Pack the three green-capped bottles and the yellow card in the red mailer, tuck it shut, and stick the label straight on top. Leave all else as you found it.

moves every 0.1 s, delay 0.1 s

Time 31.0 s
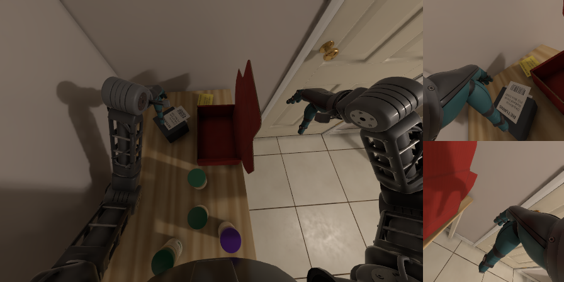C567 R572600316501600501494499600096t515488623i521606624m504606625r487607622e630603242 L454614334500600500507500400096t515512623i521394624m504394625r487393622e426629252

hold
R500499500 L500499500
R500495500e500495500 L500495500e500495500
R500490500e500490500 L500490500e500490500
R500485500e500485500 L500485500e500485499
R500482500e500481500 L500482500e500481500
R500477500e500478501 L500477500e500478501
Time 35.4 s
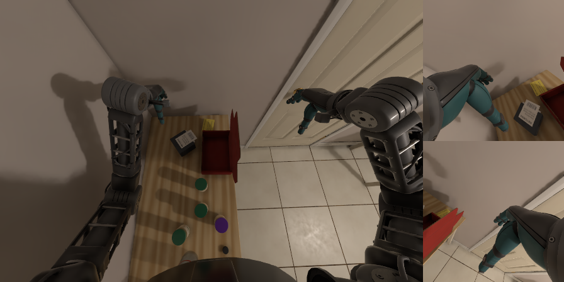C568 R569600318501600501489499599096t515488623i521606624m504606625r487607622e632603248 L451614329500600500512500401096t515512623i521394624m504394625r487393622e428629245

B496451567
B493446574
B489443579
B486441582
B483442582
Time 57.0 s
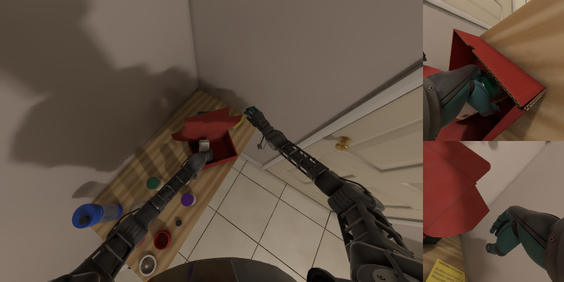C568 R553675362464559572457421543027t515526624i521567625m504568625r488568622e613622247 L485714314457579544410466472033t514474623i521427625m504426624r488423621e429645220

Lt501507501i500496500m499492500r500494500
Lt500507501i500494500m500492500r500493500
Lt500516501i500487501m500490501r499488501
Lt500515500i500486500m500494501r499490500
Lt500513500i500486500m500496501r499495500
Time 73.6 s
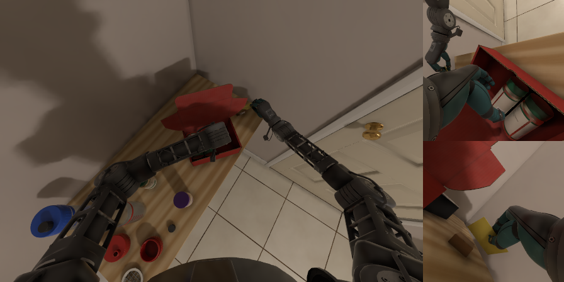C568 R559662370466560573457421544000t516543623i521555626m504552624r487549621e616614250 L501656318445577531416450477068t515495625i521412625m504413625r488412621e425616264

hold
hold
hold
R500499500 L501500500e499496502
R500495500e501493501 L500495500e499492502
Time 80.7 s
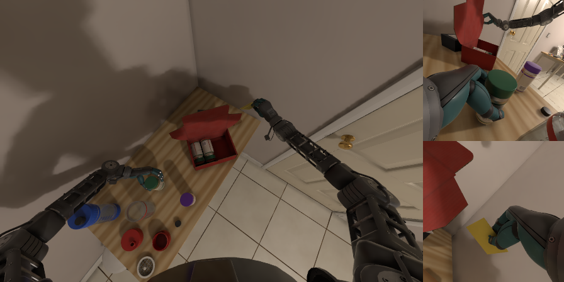C568 R558663367465559573457421544000t515542623i521554624m504552624r488549621e615614248 L423697266550565442425499434057t515490625i521418626m504417626r488419622e372610213

Lt500499500i500501500m500503500r500504500
L500501500t500489499i500505499m500505499r500501500
Lt501479498i499509499m500506499r500502500
Lt501478498i499510499m500506499r500503500
Lt501477497i499512499m500509499
L500500500i500512498
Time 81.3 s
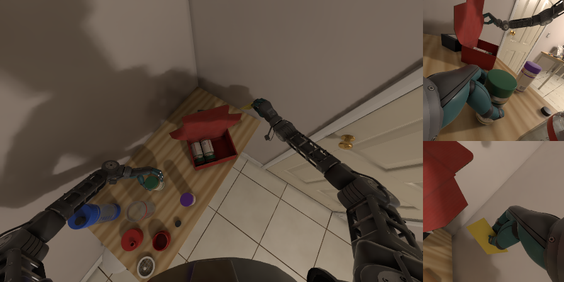C568 R558663367465559573457421544000t515542623i521554624m504552624r488549621e615614248 L423697266550565442425500434054t516489625i521421626m504419625r487421622e372610213

Lt500477496
Lm501509498
hold
L500499500t499478497
L501495500
L502489501501500500500t499479497i499510499m500508499
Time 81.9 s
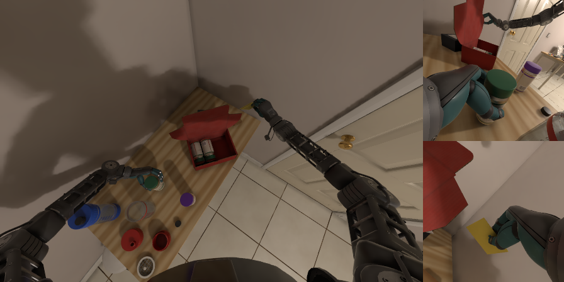C568 R558663367465559573457421544000t515542623i521554624m504552624r488549621e615614248 L423696266550565442425499434054t515490624i521421625m504419625r487421622e372609212

L508481504504501501500t500480498i499509499
L516473509507502502500e489482498
L528467515512503504500
L537464521517504505500
L546464525521505506500
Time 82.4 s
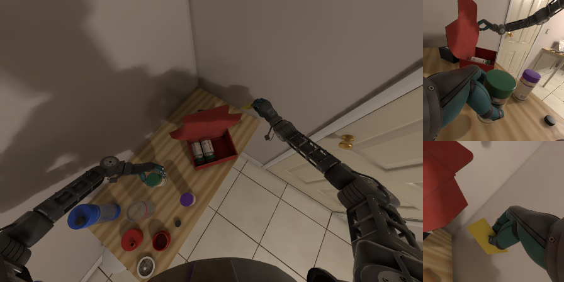C568 R558662367465559573457421544000t515542623i521554624m504552624r488549621e615614248 L433683273544576452422506437055t515490624i521421625m504419626r487421622e367602211

L551467529524505507500
L553471531526504508500
L554475532526503507500
L555481534527503507500e512510524
L555487535527502507500
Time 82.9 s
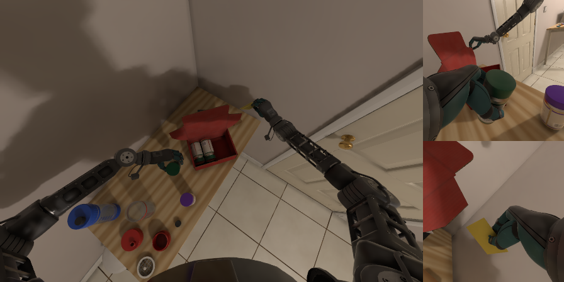C568 R558662367466559573457421544000t515542623i521554624m504552624r488549621e615614248 L459670290530594487416520449055t515490625i521421625m504419626r487421622e370603219

L556494534527501508500
L558501533527500508500
Rt500513495i499486494m500498499r500497498 L559507532526500507500
L559513530525499507500
L559519528524498507500
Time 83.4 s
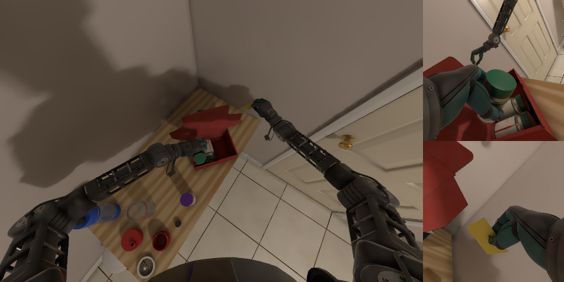C568 R558663367466559573457421544000t515542623i520554625m504552624r488548620e615614248 L488671308518594530412529462055t515490625i521421625m504419626r487422622e387619231

L558522526522497507500
L553523522519497507500
L544521518516497506500
L532518512512498505500
L520514508508498503500t499480497i500509499r501503499
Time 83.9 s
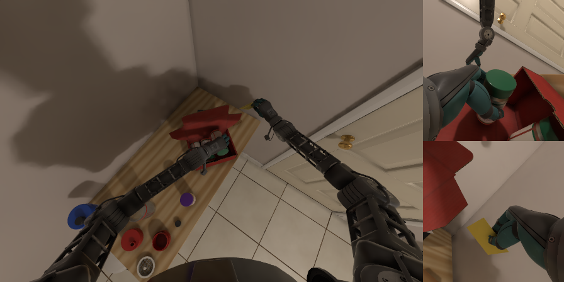C568 R558663367466559573457421544000t515542623i520554625m504552624r487548620e615614248 L513679319508581558410531469055t515490625i521421625m504419626r487422622e416637230

L509509504
hold
L499501500500500501500
hold
hold
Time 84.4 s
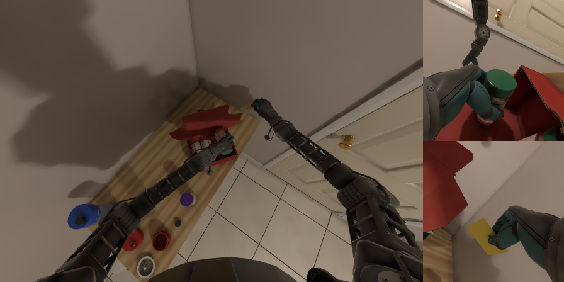C568 R558663367465559573457421544000t515542623i520554625m504552624r487548620e615614248 L515681320506579561410531469055t515490624i521421625m504419626r488422621e420639229

L500505500t498481498
L499511501
L499519502
L499525504
L499531505
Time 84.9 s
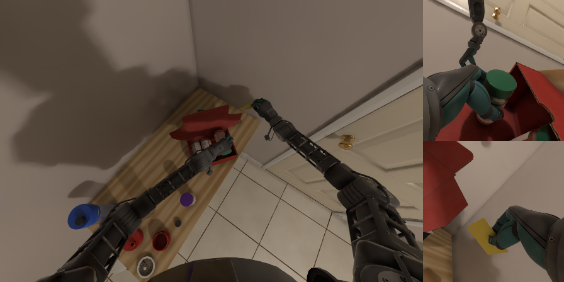C568 R558663367466559573457421544000t515542623i520554625m504552624r487548620e615614248 L515688321506579561410531469055t514490624i521421625m504419626r488422621e422640228

L498533506
L498532504
L498528503
L499523502
L499518502
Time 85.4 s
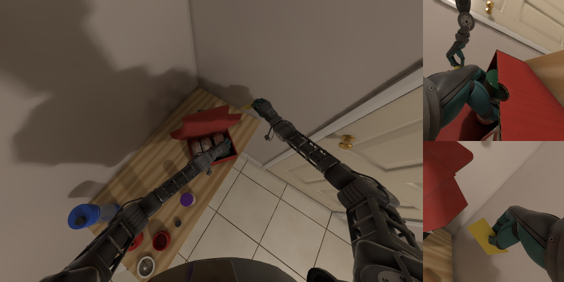C568 R558663367466559573457421544000t515542623i520554625m504552624r487548620e615614248 L514703323506579561410531469055t514490624i521421625m504419626r488422621e428641229

L500513501t500480498i500508499r500502500
L500508500t500485499i500506500m500506499
L500505500t500495500i500502500m500502500r500501500
Lt500501500i500499500m500499500r500499500
L499501500t500503500i500497500m500497500r500497500
